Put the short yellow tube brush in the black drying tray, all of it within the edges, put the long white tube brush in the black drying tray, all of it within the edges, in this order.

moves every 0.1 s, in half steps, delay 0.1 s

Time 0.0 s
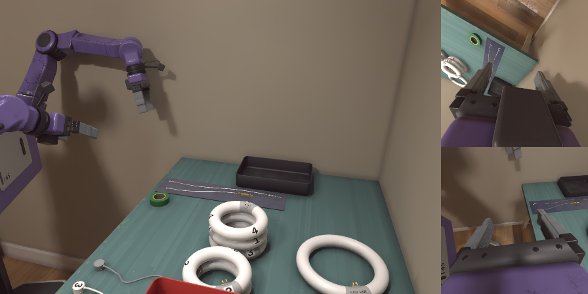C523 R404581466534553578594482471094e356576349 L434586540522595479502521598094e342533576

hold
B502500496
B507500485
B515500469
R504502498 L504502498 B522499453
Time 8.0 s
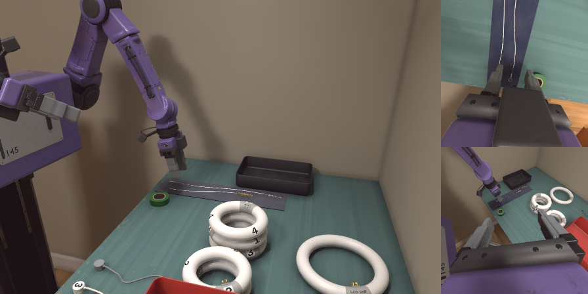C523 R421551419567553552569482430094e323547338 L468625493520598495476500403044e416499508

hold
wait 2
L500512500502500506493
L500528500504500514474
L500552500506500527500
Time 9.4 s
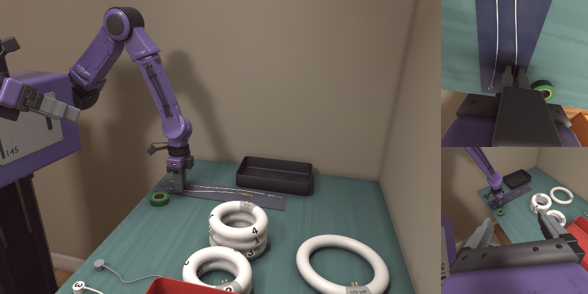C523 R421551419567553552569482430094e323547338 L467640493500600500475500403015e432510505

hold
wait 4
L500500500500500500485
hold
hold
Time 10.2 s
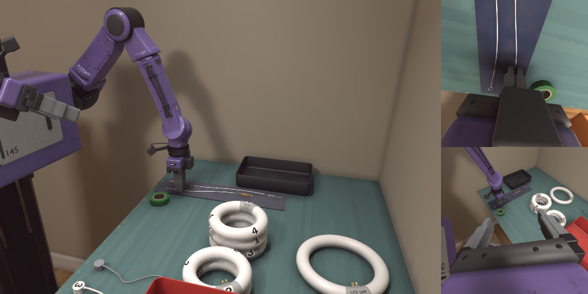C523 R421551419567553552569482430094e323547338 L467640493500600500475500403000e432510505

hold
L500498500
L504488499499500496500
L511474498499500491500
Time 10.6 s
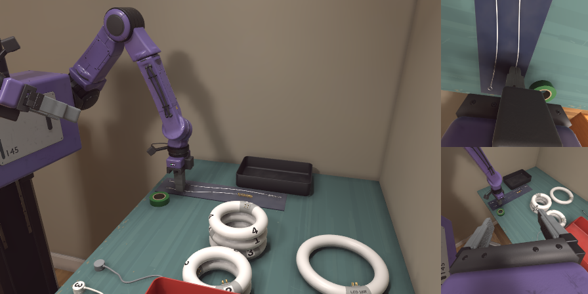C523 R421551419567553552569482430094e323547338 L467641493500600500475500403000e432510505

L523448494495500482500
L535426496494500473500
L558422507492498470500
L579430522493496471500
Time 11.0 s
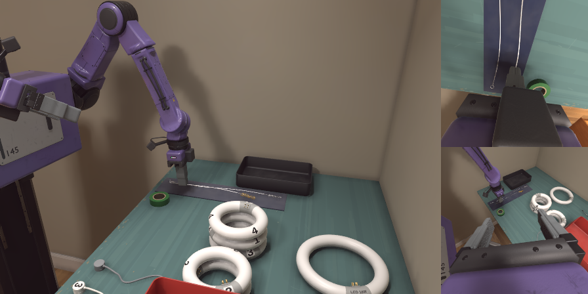C523 R421551419567553552569483430094e323547338 L471633492509600498475500403000e427506506

L604450541494492477500
L622468556496490483500
L632480568498490487500
L634486571498488487500
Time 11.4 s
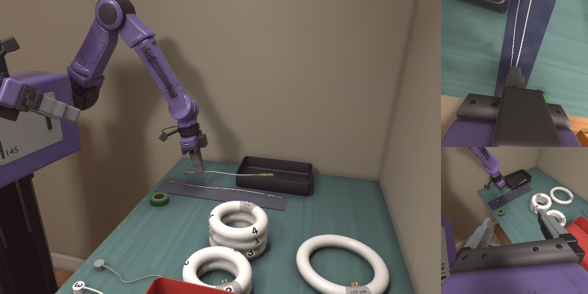C523 R421551419567553552569482430094e323547338 L486625498521598495479500402000e425503511

L632486571498488487500
L621488566499490488500
L596492554499492491500
L571494537500494493500
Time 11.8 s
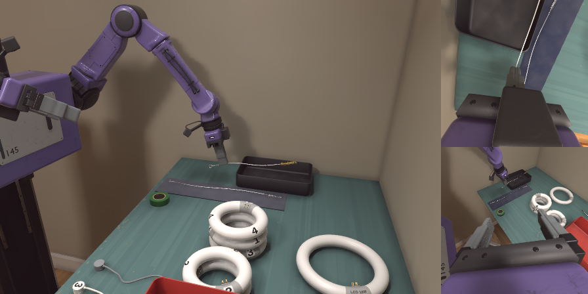C523 R421551419567553552569482430094e323547338 L506623508527596496485500401000e433509518

L541496521
hold
L508498504
hold
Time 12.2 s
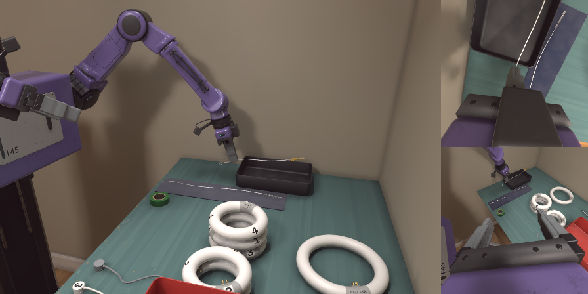C523 R421551419567553552569482430094e323547338 L513622512530595496487500401000e436512520

hold
hold
hold
hold
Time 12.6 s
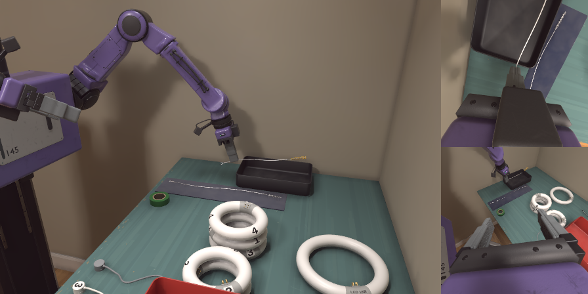C523 R421551419567553552569482430094e323547338 L513622512530595496487500401000e436512520

hold
hold
hold
hold
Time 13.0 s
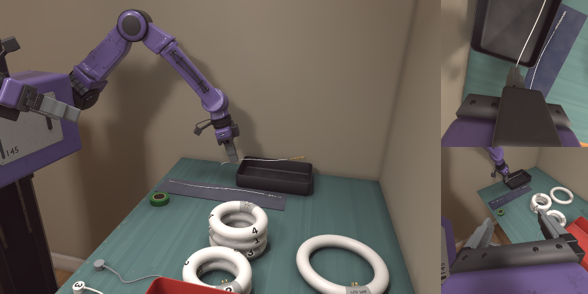C523 R421551419567553552569482430094e323547338 L513622512530595496487500401000e436512520

L502502499499498506500
L504504499501494512500
L509508499499488524500
L513512501502484535500
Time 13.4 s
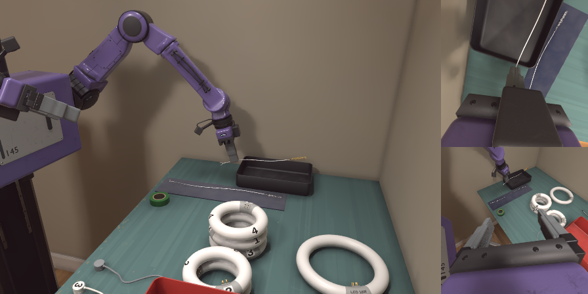C523 R421551419567553552569482430094e323547338 L513623512527596497488500401000e437513520

L516512499502480542500
L516514499501480545500
L518512498501480545500
L518512498502482542500
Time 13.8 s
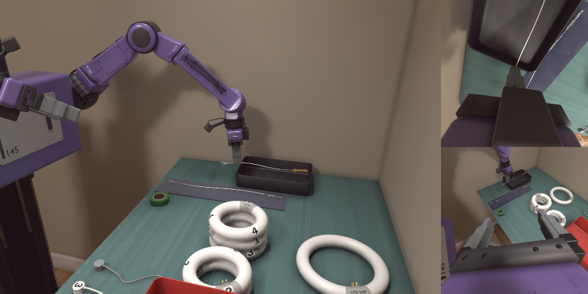C523 R421551419567553552569482430094e323547338 L516625512506600499498499400000e443520518

L519508497501488531500
L522506493
L522504493501506509500
L521502491501516504500
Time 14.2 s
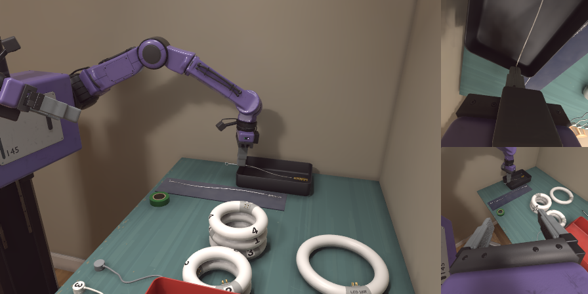C523 R421551419567553552569482430094e323547338 L519626511490599499505500400000e450531517

L516502492501530502500
L513502491500540500500
L509502489500548500500
L509502489499550503500
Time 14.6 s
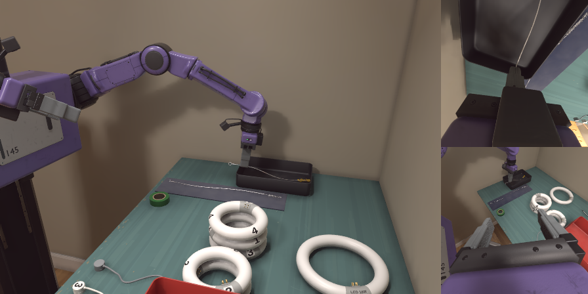C523 R421551419567553552569482430094e323547338 L522626510488599501490500401000e452536516

L511502491501552502500
L512502492501552502500
L513504494501552502500
L514502496501552502500
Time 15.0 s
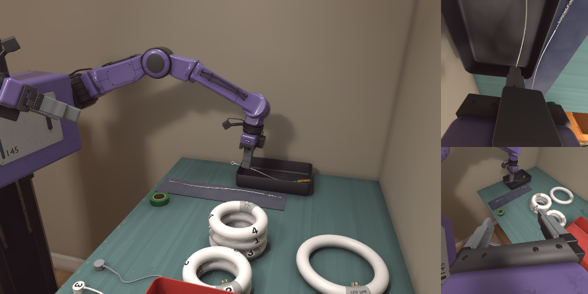C523 R421551419567553552569482430094e323547338 L523627509488599505463500407000e453539516

L516502499502552503500
L518502502502554503500
L521504503502554503500
L522504504502552503500
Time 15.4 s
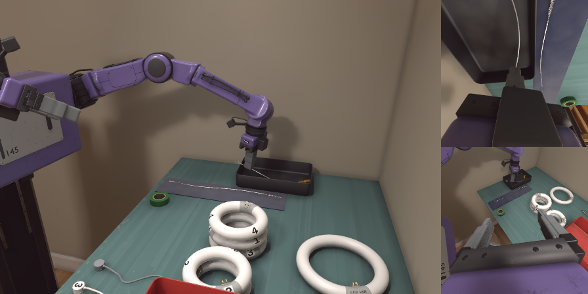C523 R421551419567553552569482430094e323547338 L526627508488599509439500421000e454542515

L524504503502552503500
L524504503502552503500
L527504504501552502500
L527506504501552502500
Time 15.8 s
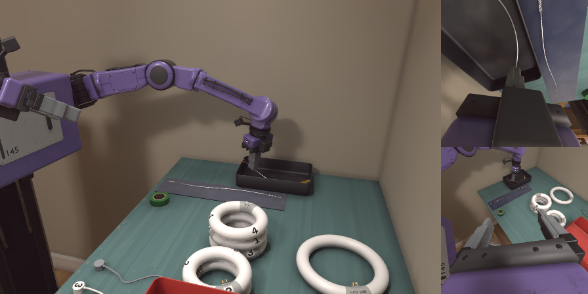C523 R421551419567553552569482430094e323547338 L529628509490599513419499441000e455548514

L524506503503544501500
L518506502500536500500
L513502501502524499500
hold
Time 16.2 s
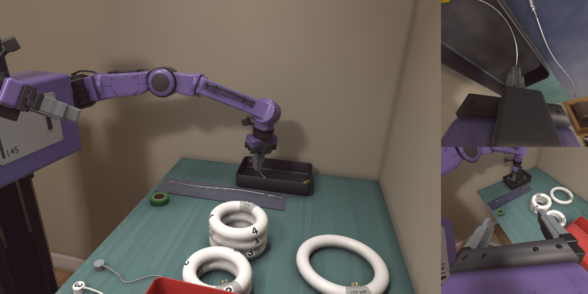C523 R421551419567553552569482430094e323547338 L533629509492598516408499461000e456553513

hold
hold
hold
L498508501494500499500
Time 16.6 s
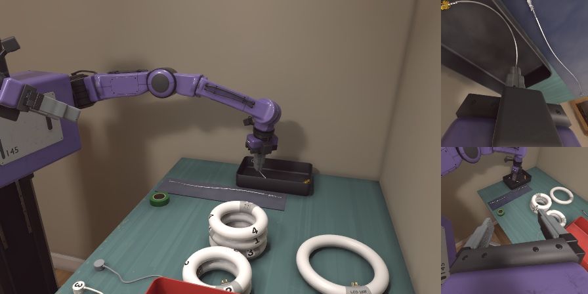C523 R421551419567553552569482430094e323547338 L533629509494598517406500465000e456554513

L497518502491500497500
L495530503485500496500
L493536504484498494500
L490538507484494494500
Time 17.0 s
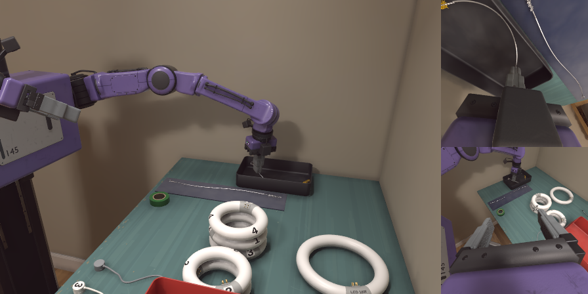C523 R421551419567553552569482430094e323547338 L533632510495599512406500465000e456552515

L487536509484486494500
L483532514486476493500
L481526518488470493500
L482520517492470496500
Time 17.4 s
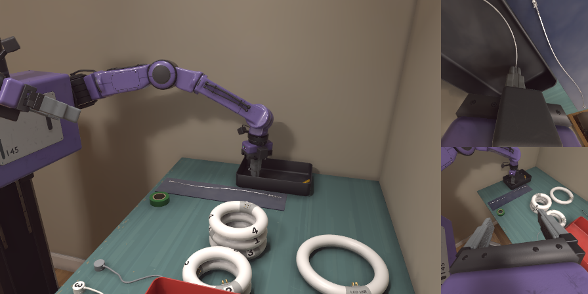C523 R421551419567553552569483430094e323547338 L531637511498600504409500458000e456549519

L484514513493476497521
L490510507497484499500
L495504503
hold
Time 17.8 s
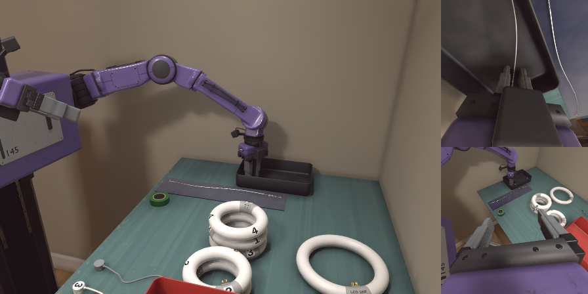C523 R421551419567553552569482430094e323547338 L529639513499600500415500447021e455545522

hold
L502494499
L502486496499500498503
L504464492495494496500
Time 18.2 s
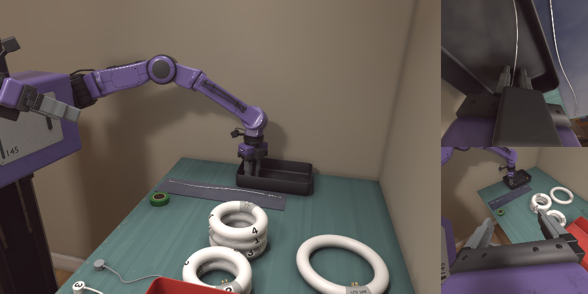C523 R421551419567553552569482430094e323547338 L529639513499600500416499446023e455545522

L503440491491486494500
L494416492487478492500
L479410490485472488504
L446430488488468489500
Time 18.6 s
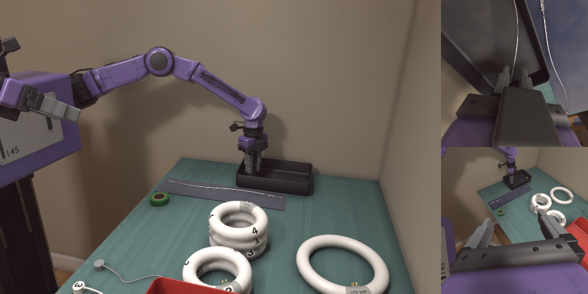C523 R421551419567553552569483430094e323547338 L529630512503600496420500440028e453540523

L411458485492466491504
L383484484494468494500
L368496482494468494503
L362502484497468495500
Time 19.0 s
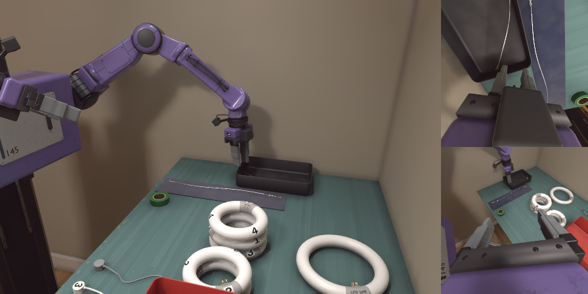C523 R421551419567553552569483430094e323547338 L519624510509599492430501428032e445523526

L359504484497468495504
L360504485497468495500
L361504482495468496503
L362504484495468496500
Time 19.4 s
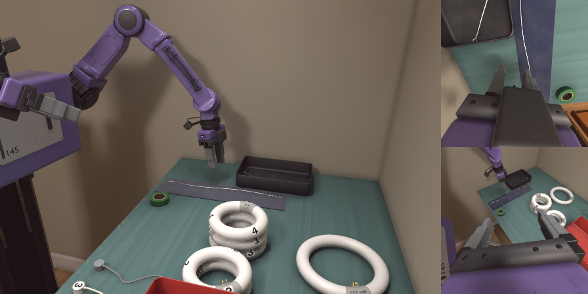C523 R421551419567553552569483430094e323547338 L495624507514599492445501416042e433509524

L366506484496468498500
L383504487498472497500
L406504488499478498500
L440502492499486498500
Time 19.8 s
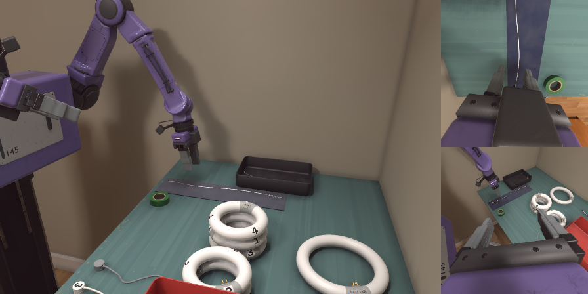C523 R421551419567553552569483430094e323547338 L475624504518598492460500409042e422501519

L467502498500494500503
hold
hold
hold
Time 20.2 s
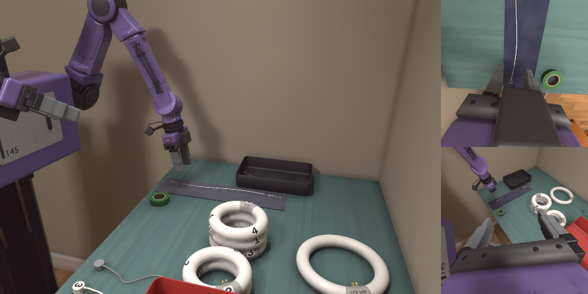C523 R421551419567553552569482430094e323547338 L470625503519598493463500407045e418498517

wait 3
L500512500502500506491
L499528498504500514473
L499552498509500525500
L499572498512500533471
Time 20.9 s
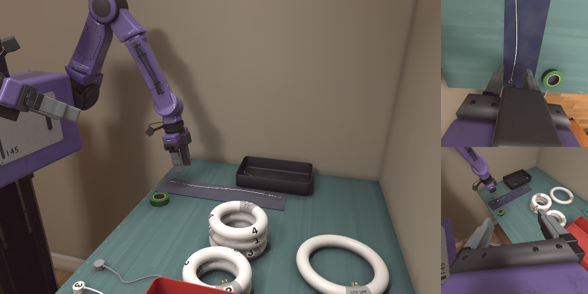C523 R421551419567553552569482430094e323547338 L470626503517598494463500407045e419499516

L499574498513500530500
L500564500509500521500
L500546500
L500530500
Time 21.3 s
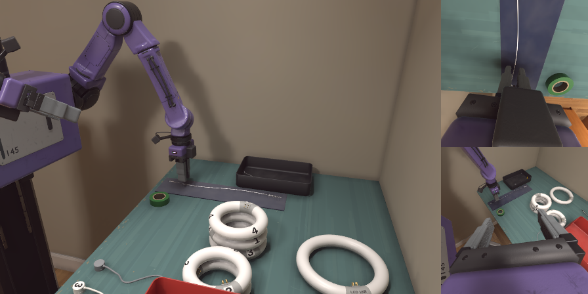C523 R421551419567553552569482430094e323547338 L470635503502600499463500407016e430507511

L500518500
hold
L500504500
hold
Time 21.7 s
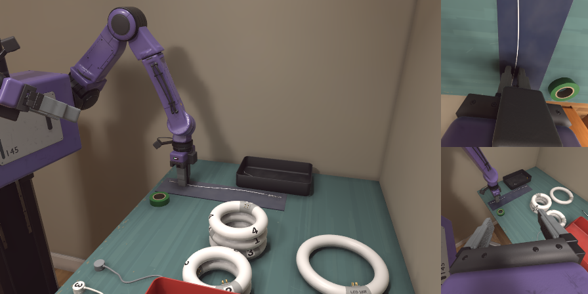C523 R421551419567553552569482430094e323547338 L469640503500600501463500407016e433510509

hold
L498500501498500501484
hold
hold
hold
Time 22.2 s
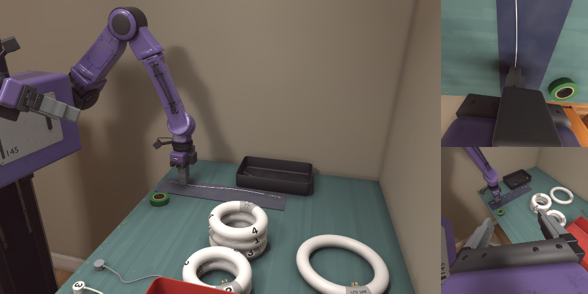C523 R421551419567553552569482430094e323547338 L469641503500600500463500407000e433510510

hold
L502494499
L503484498501500497500
L508466497498500494500
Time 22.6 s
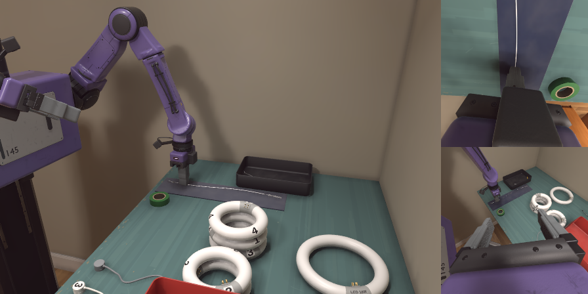C523 R421551419567553552569482430094e323547338 L469640503499600500463500407000e433510510

L511446495498500489500
L516422494494500484500
L520404494492500481500
L526392495491498479500
